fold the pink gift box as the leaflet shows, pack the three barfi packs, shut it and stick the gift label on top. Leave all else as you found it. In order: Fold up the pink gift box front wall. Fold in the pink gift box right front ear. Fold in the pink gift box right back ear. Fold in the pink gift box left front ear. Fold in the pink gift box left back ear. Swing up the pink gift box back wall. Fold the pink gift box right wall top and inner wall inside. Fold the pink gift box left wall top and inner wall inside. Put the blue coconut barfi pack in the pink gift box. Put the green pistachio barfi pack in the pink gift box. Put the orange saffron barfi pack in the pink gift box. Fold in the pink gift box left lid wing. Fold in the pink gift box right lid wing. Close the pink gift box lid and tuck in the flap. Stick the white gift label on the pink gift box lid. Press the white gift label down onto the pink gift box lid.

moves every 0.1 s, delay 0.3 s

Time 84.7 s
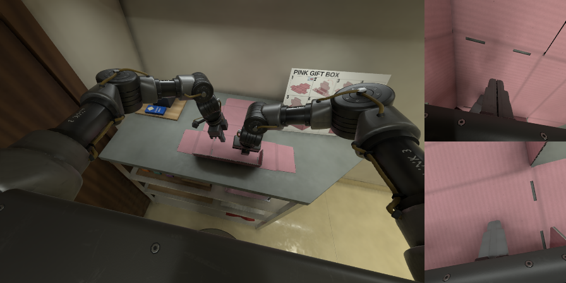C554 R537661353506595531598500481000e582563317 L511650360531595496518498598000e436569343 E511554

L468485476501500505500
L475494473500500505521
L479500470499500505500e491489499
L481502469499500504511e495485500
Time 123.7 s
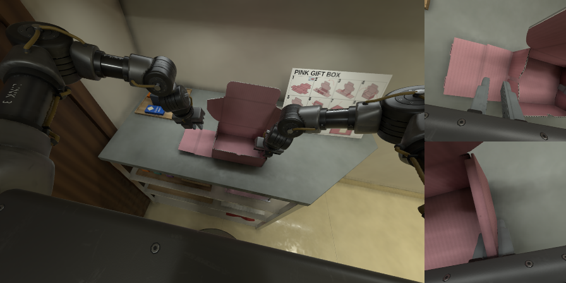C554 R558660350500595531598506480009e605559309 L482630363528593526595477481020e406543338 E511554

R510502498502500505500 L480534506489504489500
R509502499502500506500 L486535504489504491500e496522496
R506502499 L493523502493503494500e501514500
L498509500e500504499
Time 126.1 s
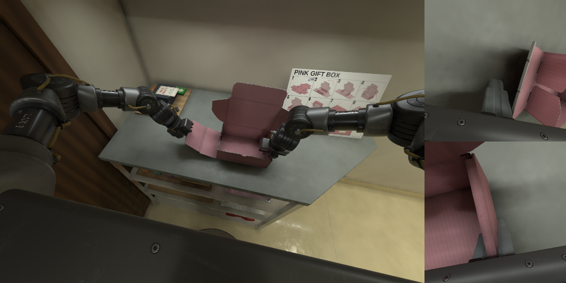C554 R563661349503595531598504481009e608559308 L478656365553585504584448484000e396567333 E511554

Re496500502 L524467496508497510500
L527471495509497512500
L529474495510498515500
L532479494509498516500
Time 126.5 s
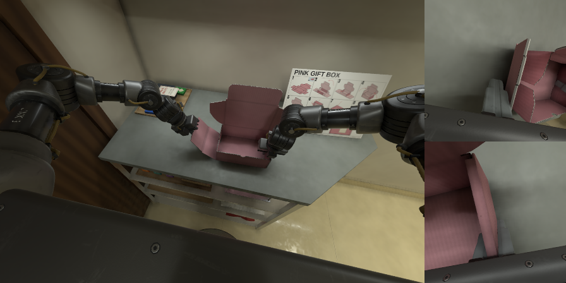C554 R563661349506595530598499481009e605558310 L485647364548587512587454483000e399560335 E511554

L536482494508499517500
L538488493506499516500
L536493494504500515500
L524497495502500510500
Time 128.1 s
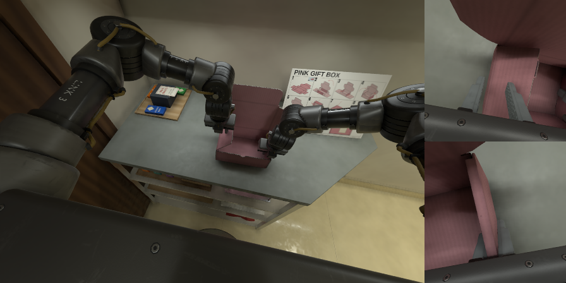C554 R563661349506595530598499481009e605558310 L509633360507595532598499480043e449542343 E511554

L507524499498500495500
L508528498499500495490
L506529499500500502500
L502529500501500509475
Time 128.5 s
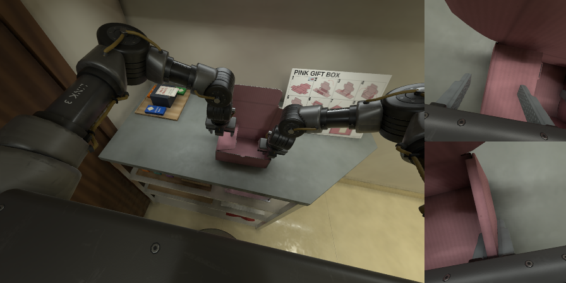C554 R563661349507595530598499481009e605558310 L510638360509595531598497481079e449545343 E511554

L497526501502500510500
L492525502501500506478
L490520502
L493516501
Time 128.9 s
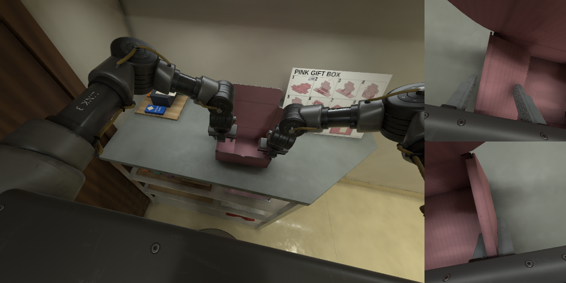C554 R563660349507595529598499481009e605558310 L513648359508595531598498481055e454553342 E511554

L495509502500500500500
hold
hold
L496503502500500499481
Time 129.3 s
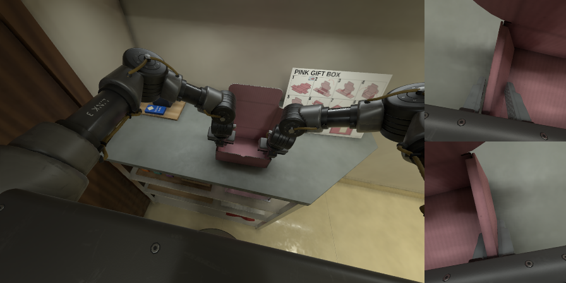C554 R563660349507595529598499481009e605558310 L510656359503595532598503481033e456558342 E511554

L495504502499500498473
L494507502499500498500
L492511502
L493512502
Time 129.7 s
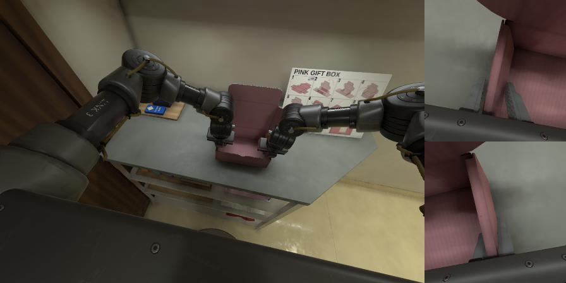C554 R562660349506595529598499481009e604558310 L509656360505595532598502480034e454558342 E511554

hold
L499511501
L499510501499500501504
L498510501
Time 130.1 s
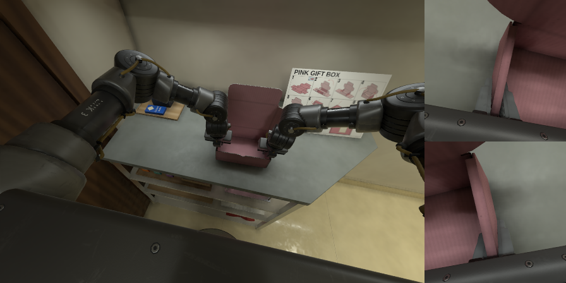C554 R563660349507595529598499481009e605558311 L508657360508594532598498481010e451559343 E511554

L498511501
L499505502
L499504501
L499506501
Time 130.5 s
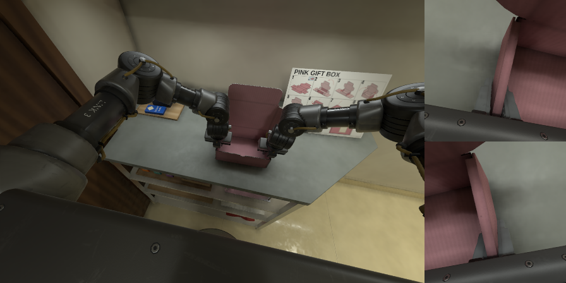C554 R563660349507595529598499481009e605558310 L507659360506595531598501481013e452560342 E511554

L499506501501500500500
hold
hold
R501502500 L500501501
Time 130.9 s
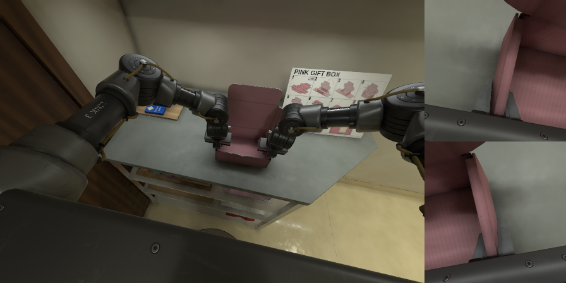C554 R562660349507595529598499481009e604558310 L507660360506595531598500481013e452561342 E511554

R501500498500501500500 L501497500501501500500
R503500489500505500500 L506497499502505500500
R505500479500510500500 L511498498502510500500
R506500472500513499500 L514499497501513500500
R506500472500513499500 L515499497501514499500
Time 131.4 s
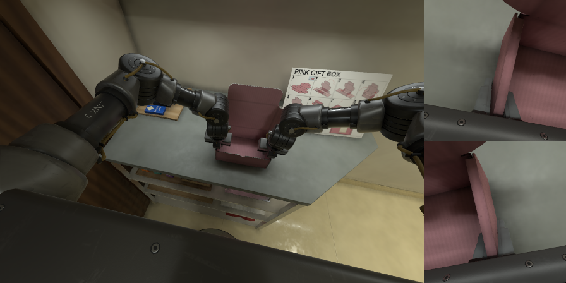C554 R563660347506595529598499480009e605557309 L507659359506595530598500480013e452561342 E511554

R505500473499513500500 L515499498500514499500
R504500473499514500500 L515500498500514500500
R503500473500514500500 L516500497500513500500e507496499
R503500473500513499500 L517500496500513500500e510497498
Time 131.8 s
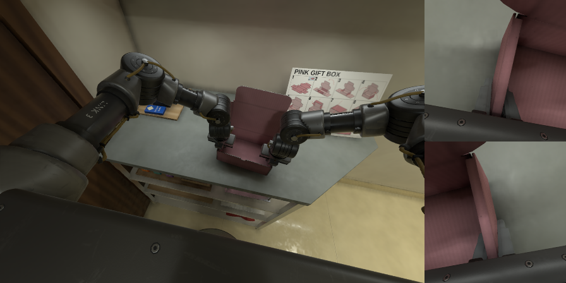C554 R565660337512595528593499463009e606558309 L513659358512595530593500463013e453560342 E511554

R503500474499513499500 L517500496500514499500e509498498
R502501476499512500515 L516500496500513499511
R501501484500508500500 L510500497500508500500
L504500499500503500500
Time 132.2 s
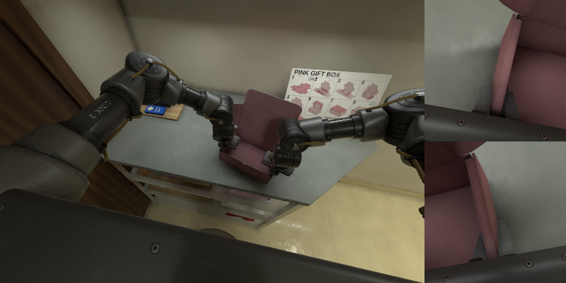C554 R566660326517595525584499446009e606560309 L519660357517595527584501446013e456559341 E511554

hold
hold
hold
hold
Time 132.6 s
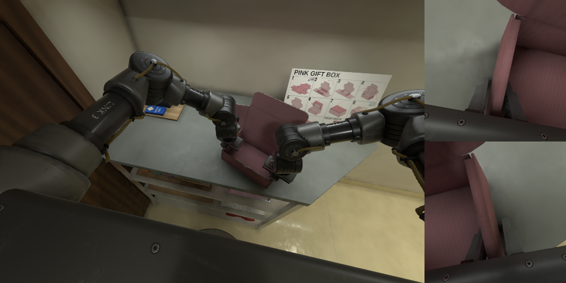C554 R567661321519595523579500438024e605561309 L523660356520595525578500438024e458559341 E511554

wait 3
L499500500
R499501501 L498500500 B500500498
R498501501 L497500501 B500500495
R497500502500499500500 L497500501500499500500 B500500491
R497500502 L496500501 B500500489
R496501503500498499500 L494500501500498500500 B500500487
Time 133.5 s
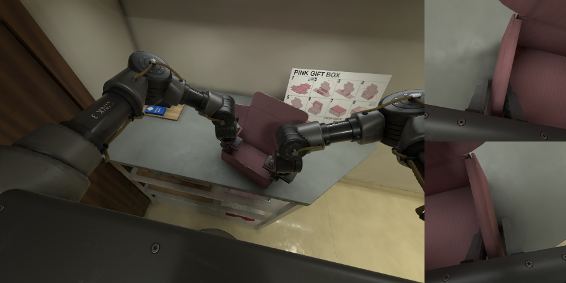C554 R567661321519596523579499438024e605561309 L522660356520595525578500438024e458559341 E511554

R494501504 L491500501500498500500 B500500485
R492501506500497500500 L488500501500498500500 B500500482
R490501507501497500500e490497505 L486500502500497500500 B500500481
R488501508501496500500e487499505 L484500503500496500500 B500500480
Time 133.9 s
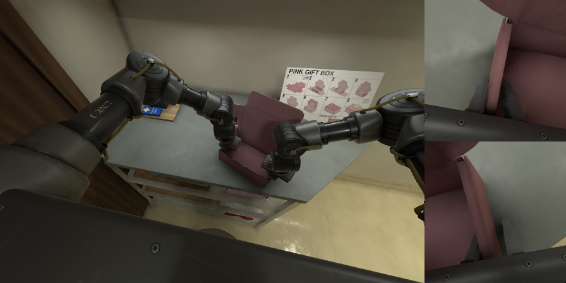C554 R565661322518596523580499439024e603561310 L521660357520595526579500439024e456559341 E511554

R486500508501496499500 L482500502500496500500 B500500479
R486500508500496499500 L480500502500496500500 B500500477
R485501509500496500500 L479500502500496500500 B500500477
R484501510501495500500 L478500502500496500500 B500500477
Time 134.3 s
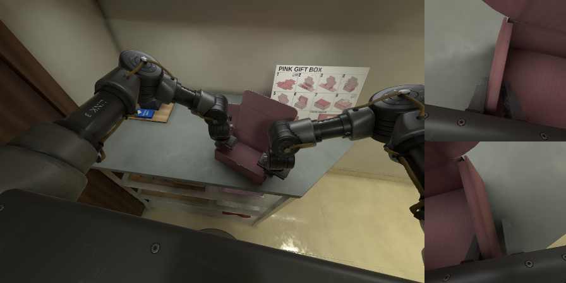C554 R561660325517596523582499443024e599560311 L515660358519595526582500443024e451559342 E511554

R482501510501495500500 L478500502500496500500 B500500476
R482501509501495500500 L477500501500495501500 B500500477
R482501509500495500500 L477500501500495501500 B500500477
R482500508500495500500 L477500500500495500500 B500500479
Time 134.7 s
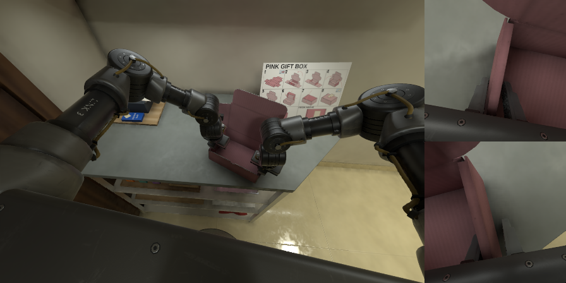C554 R555661328516596524585499448024e594561313 L507660358517595528585500447024e444558343 E511554

R482500508501495500500 L478500500500495500500 B500500480
R482500508501495500500 L478500500500496500500e484496500 B500500481
R483501507501496500500 L479500500500496500500 B500500483
R484501506500496500500 L481500499500496500500 B500500485
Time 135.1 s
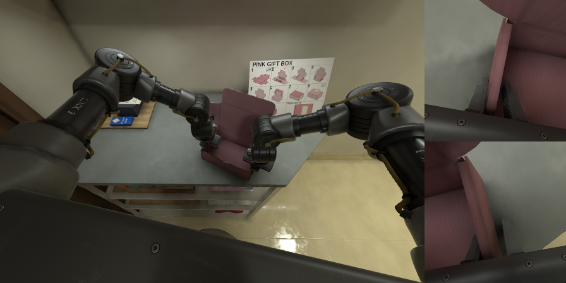C554 R547661332515596525588499453024e588562315 L497660359515595529588500453024e437558343 E511554

R485500506500496500500 L483500499500496500500 B500500487
R486500505501497500500 L484501499500497500500 B500500490
R489501504501498499500e487497503 L486501499500497500500 B500500493
R490501503500498499500e488499502 L488500499 B500500495
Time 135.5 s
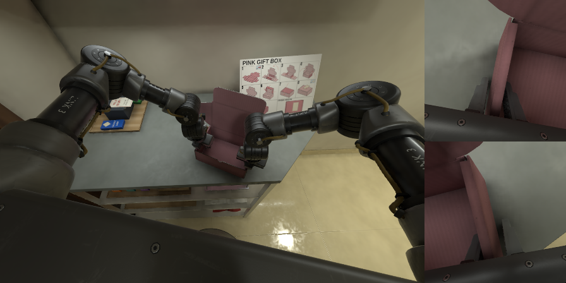C554 R540660335513596526591499459024e583562316 L489659359513595530591500459024e430557343 E511554

R493501503e491500501 L491500499500498500500
R494501502501499500500e496500501 L494500499
R496501502501499500500 L495500499
L496500500
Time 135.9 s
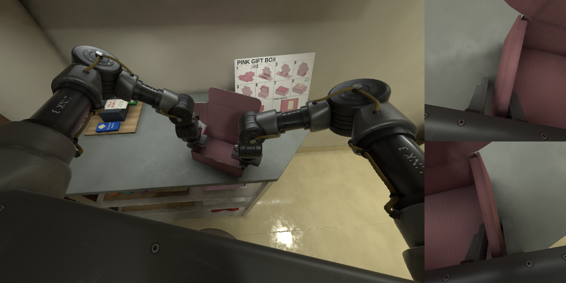C554 R536660336512596526593499463024e579561317 L483660358512595530593500462024e425557343 E511554

R498500501 L497500501500499500500
hold
L500500500
hold
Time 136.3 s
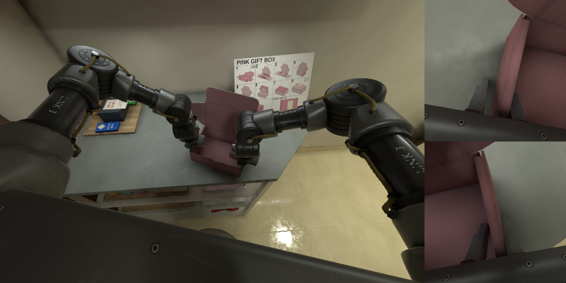C554 R534660337511596527593499464024e577561317 L481659358512595530593500463024e423556342 E511554

hold
R502493500502501500500 L503495500500501500500
R504485500504501500500 L505487500
R502472496e501475502 L503474495500501500500
R498464490e493461503 L498464490
